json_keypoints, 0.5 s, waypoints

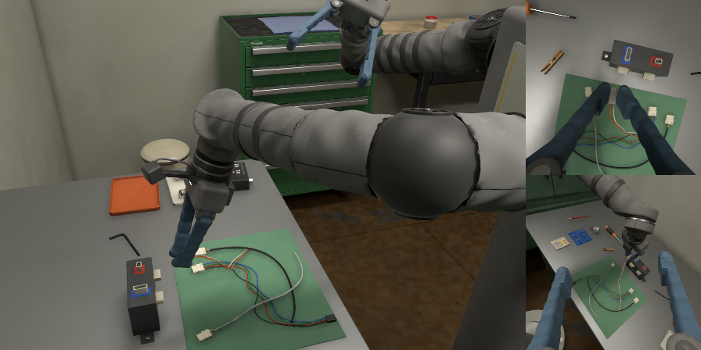R 412 -111 437, 49 72 -50, 87 -34 37, 124. L 668 62 152, 33 11 -94, 29 -96 -1, 10. Camera 563 647 661, -5 -86 -51, -100 5 1
{"right": {"points": [353.3, -196.5, 496.6, 349.9, -86.5, 410.1, 474.5, -134.9, 463.7]}, "left": {"points": [628.8, 48.6, 264.3, 672.8, 47.5, 151.7, 664.0, 76.4, 152.0]}}

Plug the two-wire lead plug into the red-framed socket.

{"right": {"points": [353.4, -196.7, 496.5, 349.9, -86.7, 410.2, 474.6, -135.0, 463.7]}, "left": {"points": [694.4, 21.8, 203.3, 718.0, 14.3, 85.3, 712.1, 38.7, 85.2]}}
